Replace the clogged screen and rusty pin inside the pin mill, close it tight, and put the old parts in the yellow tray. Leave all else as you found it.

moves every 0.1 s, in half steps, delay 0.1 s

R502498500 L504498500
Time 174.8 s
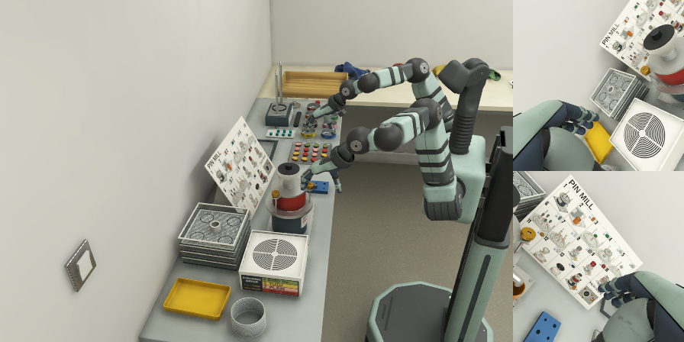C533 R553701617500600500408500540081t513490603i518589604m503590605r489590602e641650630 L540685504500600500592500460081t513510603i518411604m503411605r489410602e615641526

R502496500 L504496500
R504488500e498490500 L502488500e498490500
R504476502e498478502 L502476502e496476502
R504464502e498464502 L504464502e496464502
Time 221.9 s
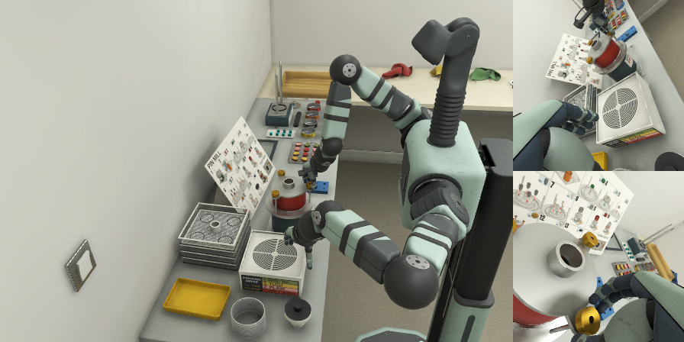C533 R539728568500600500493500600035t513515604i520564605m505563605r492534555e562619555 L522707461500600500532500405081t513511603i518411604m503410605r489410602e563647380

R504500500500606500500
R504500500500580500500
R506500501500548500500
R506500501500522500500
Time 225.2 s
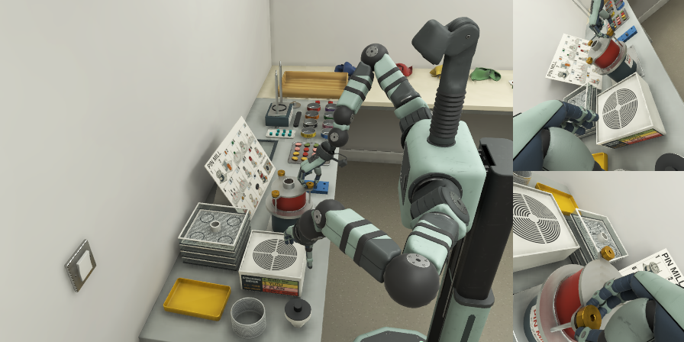C533 R539727568500600501406500467019t512523604i519555605m504553605r491536547e602631611 L522707461500600500532500405081t513511603i518411604m503410605r489410602e563647380

R504502498498386500500
R504502498500382500500
R504500498500382500500
R504500500500382498500
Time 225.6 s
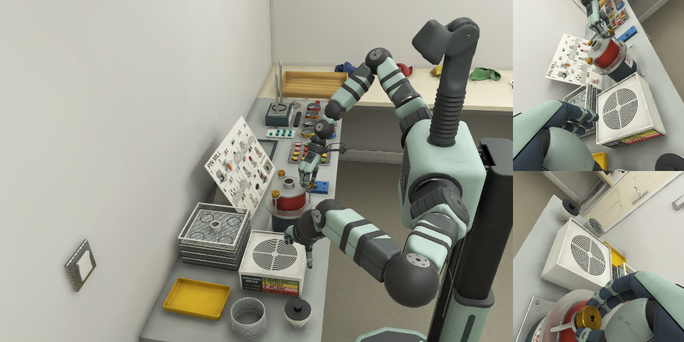C533 R539727568499600500451500413019t512523604i519555605m504553605r491536547e596631609 L522707462500600500532500405081t513511603i518411604m503410605r489410602e563647380

R504500500500382498500
R504500500500382498500
R504498500502382498500
R504498500502394498500
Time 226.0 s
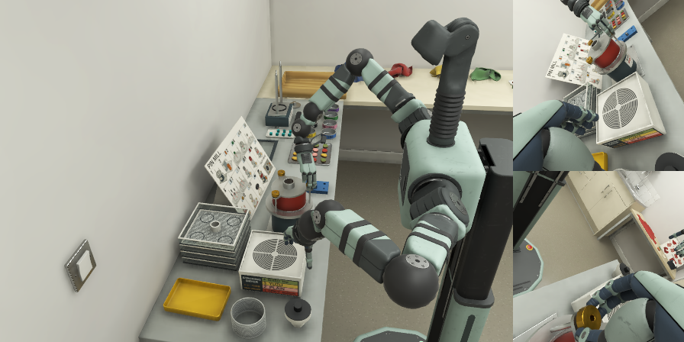C533 R539728568499600500532500405019t512523604i519555605m504553605r491536547e575627592 L522707461500600500532500405081t513511603i518411604m503410605r489410602e563647380

R504498500500420498500
R504498502500450500500
R504498502500478500500
Rt500518494m501493497
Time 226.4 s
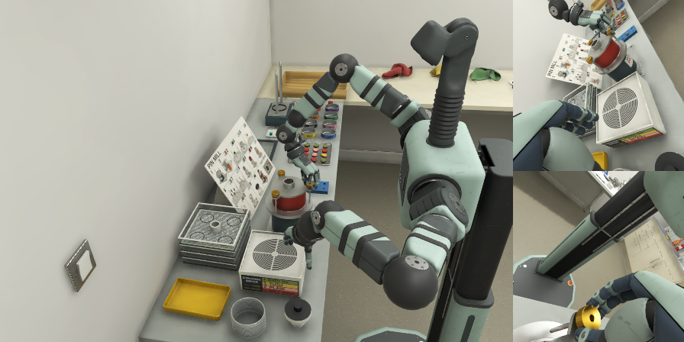C533 R539728567500600500575500433019t513523604i519555605m504553605r491536547e566625579 L522708461500600500532500405081t513511603i518411604m503410605r489410602e563647380

R504500502500500500500
hold
Rt500510498i500495499m500496499
R502498502t501501500i500499500m499499500
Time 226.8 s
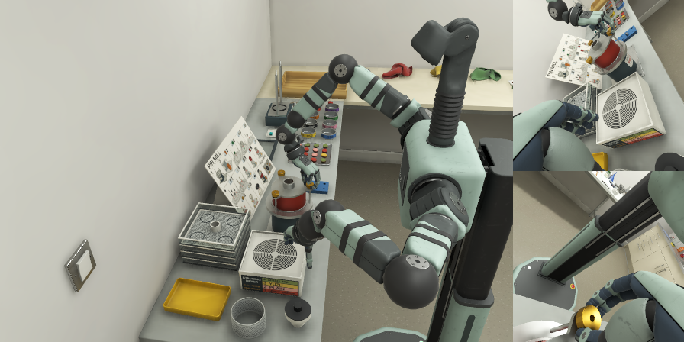C533 R539728567500600500575500434019t512522604i520555605m505553605r491536547e566625579 L522707461500600500532500405081t513511603i518411604m503410605r489410602e563647380

R502498502500502500500t501500500i500501500m499500500
R502500502500504500500t501500500m500501500
R502500502500510500500t500499500i500501500
R502500502500520500500i500501500m500501500
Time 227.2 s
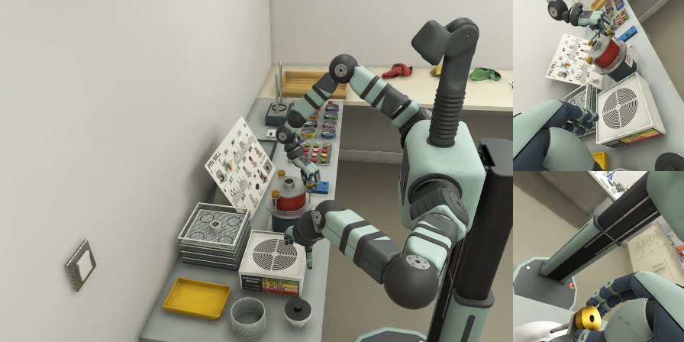C533 R539728567500600500573500431023t512520605i520556605m505555605r491536547e567626580 L522707461500600500532500405081t513511603i518411604m503410605r489410602e563647380

R502500502500542502500t500496500i500505500m500504500
R502500502500576502500t501494499i500507500m500509499r500499504e560514588
R504500502500604500500t501495500m500508500
R504500504500616500500t500498500i500502500m500504500r500500505
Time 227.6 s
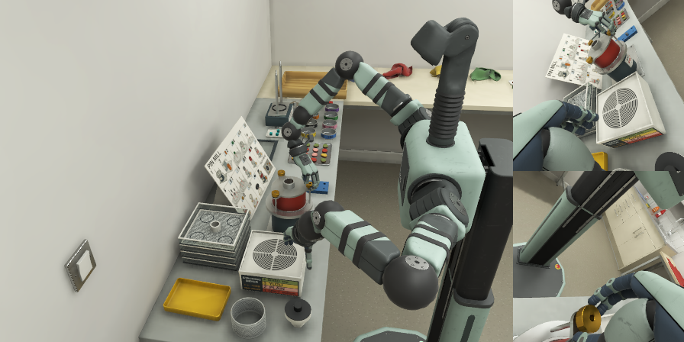C533 R539728568500600501531501405035t513515604i520563605m505562605r491535550e578628596 L522707461500600500532500405081t513511603i518411604m503410605r489410602e563647380

R504500502500616500500r501499505
R502498500500616500500
R500500498500616500500r500499503
R500500498500616500500e568522535
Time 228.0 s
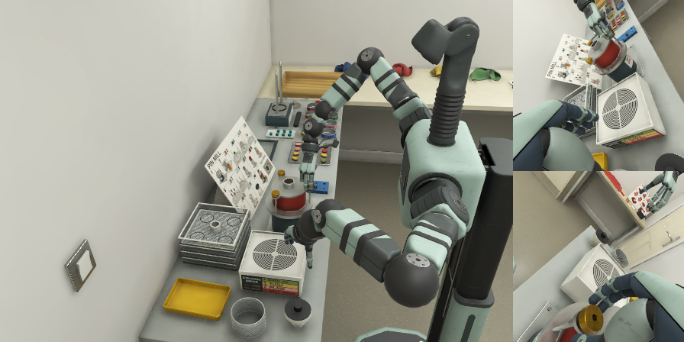C533 R539728568501600500440500420035t512515604i520563605m505563605r492534555e598632610 L522707461500600500532500405081t513511603i518411604m503410605r489410602e563647380

R502500500502616500500r500500501
R502498502502614500500
R500498502502606502500
R500498500502590502500
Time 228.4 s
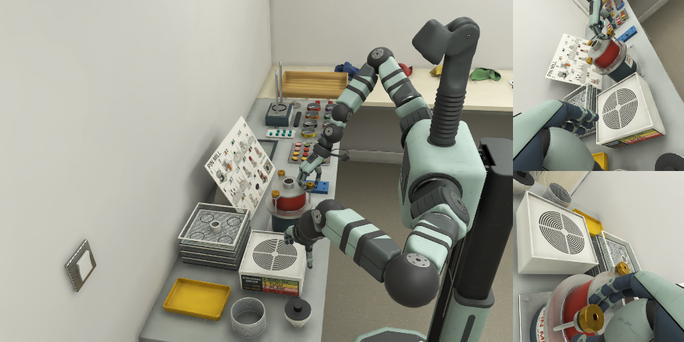C533 R539728568501600500403501477035t512515604i520563605m505563605r492534555e601630610 L522707462500600500532500405081t513511603i518411604m503410605r489410602e563647380

R500498500502576502500
R500498502500568500500
R502498502500566500500e402454394
R502498502500566502500
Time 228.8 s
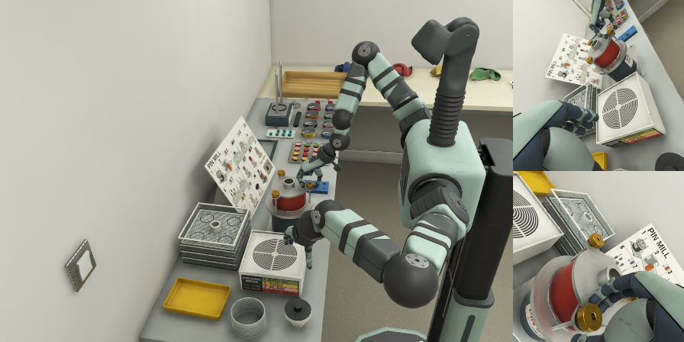C533 R539728568501600500404501528035t512515604i520563605m505563605r492534555e582620593 L522708461500600500532500405081t513511603i518411604m503410605r489410602e563647380

R502498500500566502500
R502498500500570502500
R502496500500582502500
R502496502500596502500
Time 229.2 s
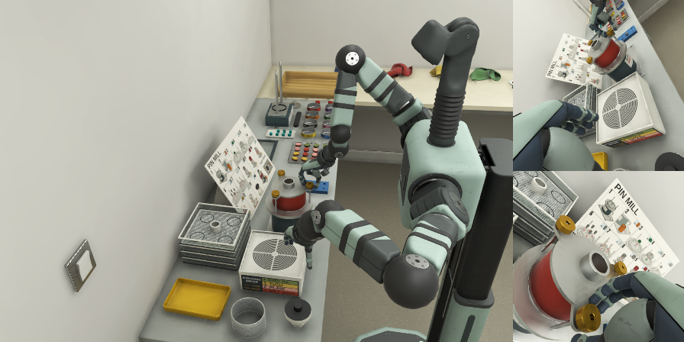C533 R539728568500600500429500571035t512515604i520563605m505563605r492534555e567616567 L522707461500600500532500405081t513511603i518411604m503410605r489410602e563647380

R502498502500608502500e466516429
R502500500500614502500
R504500500500618500500
R504500500500616500500
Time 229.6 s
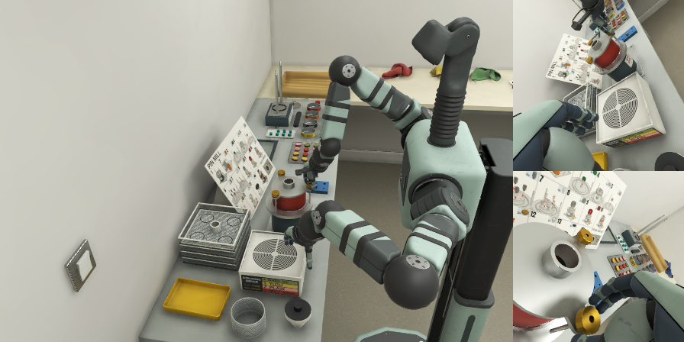C533 R539728568500600500512500599035t512515604i520563605m505563605r492534555e561620556 L522707461500600500532500405081t513511603i518411604m503410605r489410602e563647380

R504500500500596500500
R504500500500568500500
R506498501500536500500
hold
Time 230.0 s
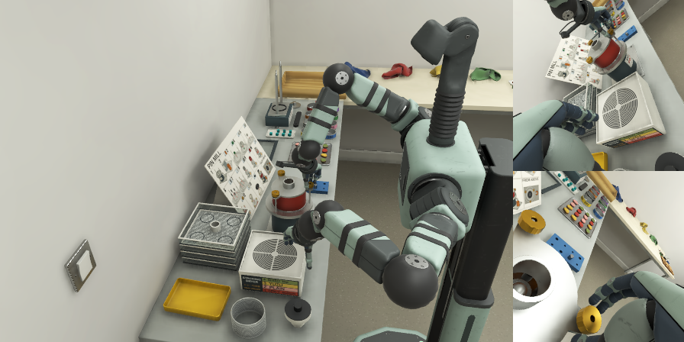C533 R539728568500600501551499586035t512515604i520563605m505563605r492534555e558625557 L522708461500600500532500405081t513511603i518411604m503410605r489410602e563647380

hold
hold
Rt500501500
Rt500504500i500496500m501496500
Rt500505500
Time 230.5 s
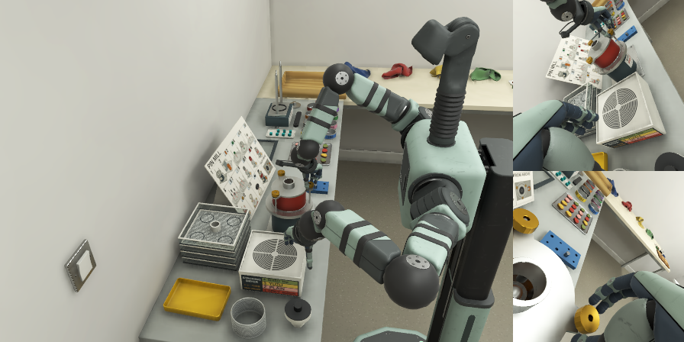C533 R539728568500600501552499586035t512516604i520563605m505563605r492534555e558625557 L522707461500600500532500405081t513511603i518411604m503410605r489410602e563647380

Rt500505500i500496500m500495500
R502500502500498500500t500504500i500496500m500495500
Rt500504500i500496500m500495500
R502500502500496500500t500499500i500496500m500495500
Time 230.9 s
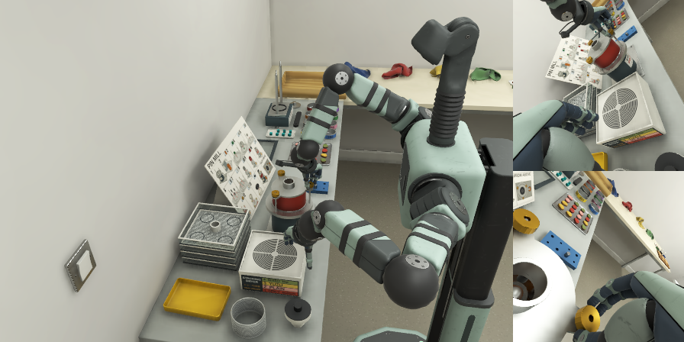C533 R539728568500600501551499586023t512521605i520557605m505556605r492534555e558625557 L522707461500600500532500405081t513511603i518411604m503410605r489410602e563647380

R504500502498494500500i500501500m500495500
R504500502498486500500t501505499i500499500m500499499
R502500502500472500500t501514497i499495499m500496498r500500498
R502498502500436500500t501516496i499494498m499495497e511484491
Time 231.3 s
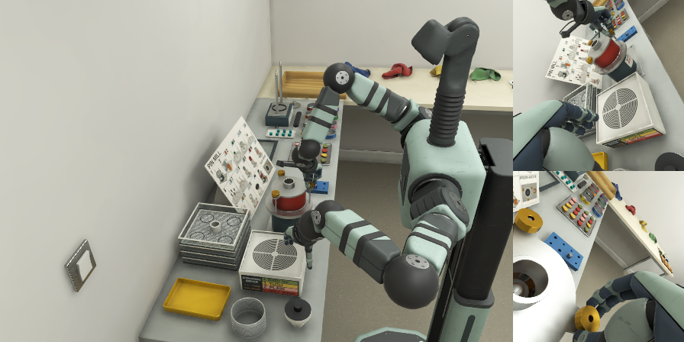C533 R540728568500600500544500590022t513521604i520556605m505554605r492534555e559624557 L522707461500600500532500405081t513511603i518411604m503410605r489410602e563647380

R502498504500402500500t500512497i499495499r500500497
R503498506500386500500t501513497i499494499m500494498
R503498506500384500500t501514496i499493498r500500498
R500500504498388500500t501515496r500500498e523482548
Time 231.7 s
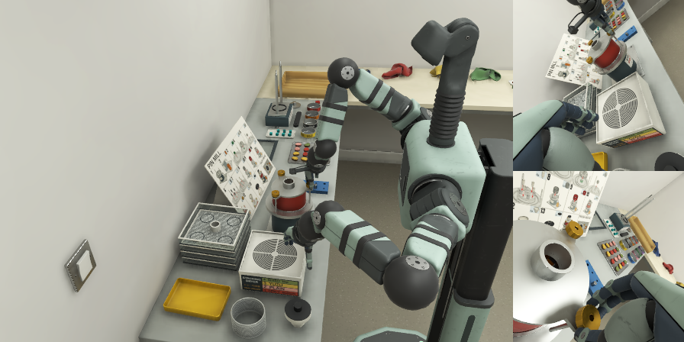C533 R540728568501600500477500597020t513522604i520556605m505553605r492534552e564618557 L522707461500600501532501405081t513511603i518411604m503410605r489410602e563647380

R500500504498392500500t500518494i499491497m500493497r500500498
R500500502498408500500t500518494r500500498
R502500502500424500500r500500498
R502502502500432500500r500501498e568520632
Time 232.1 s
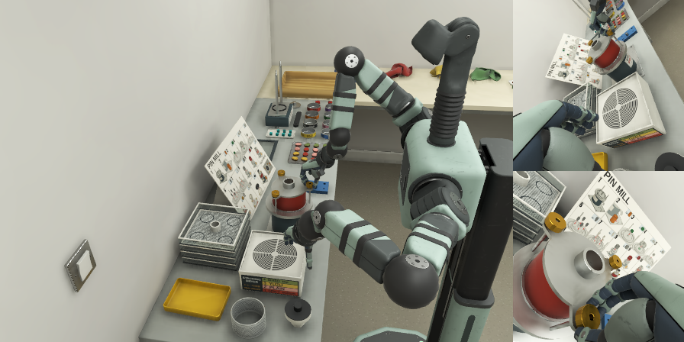C533 R539727568501600500419501558019t513523604i520556605m505553604r492534550e572616576 L522707461500600500532500405081t513511603i518411604m503410605r489410602e563647380

R502502500500434500500
R502502500498434500500
R502502500498432500500r500501499
R502502498500432500500
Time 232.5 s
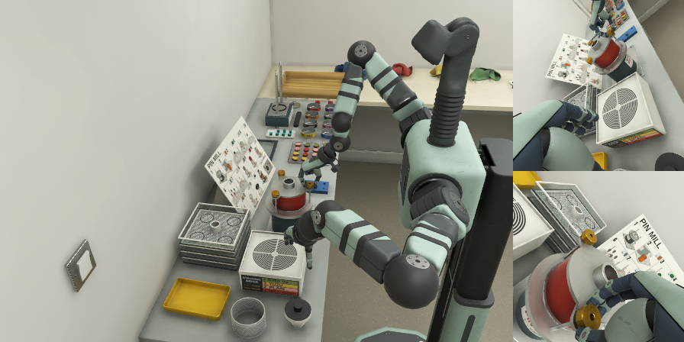C533 R539727568500600500401500516019t512523604i520556605m505553604r492535548e591624602 L522707461500600500532500405081t513511603i518411604m503410605r489410602e563647380

R502502498500422500500
R502502496500406498500
R504502496500394498500
R504502498500386500500e492512503
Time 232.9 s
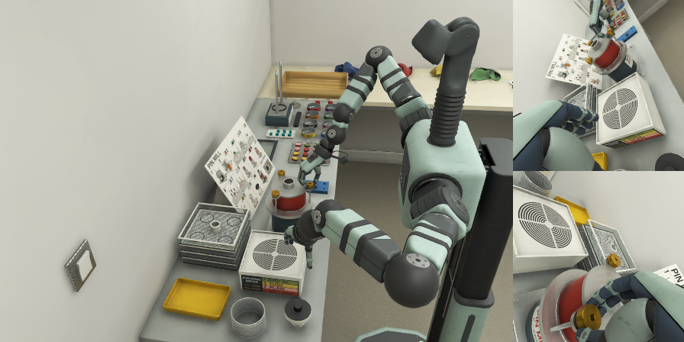C533 R539727568500600500409500458019t511523604i520556605m505553604r492536547e603632612 L522707462500600500532500405081t513511603i518411604m503410605r489410602e563647380

R504500498498382498500
R504500498500382498500
R504500498500382498500
R504500500500382500500
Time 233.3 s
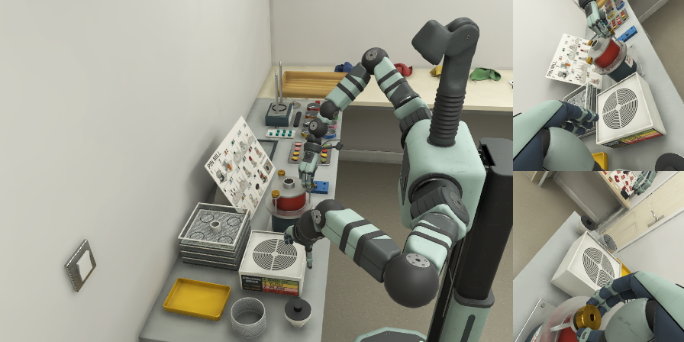C533 R538727568499600500470500405019t511523604i520556605m505553604r492536547e591630606 L522707461500600500532500405081t513511603i518411604m503410605r489410602e563647380

R504500500500382500500
R506498499502382500500
R506498499502394498500
R504498500500422498500
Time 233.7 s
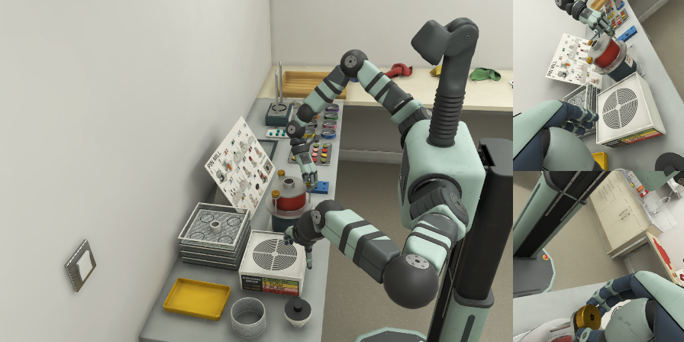C533 R539727567499600500552500414019t511523604i520556605m505554605r492536547e571626586 L522708461500600500532500405081t513511603i518411604m503410605r489410602e563647380

R504498502500452500500t504517494
R504498502500478500500
hold
hold
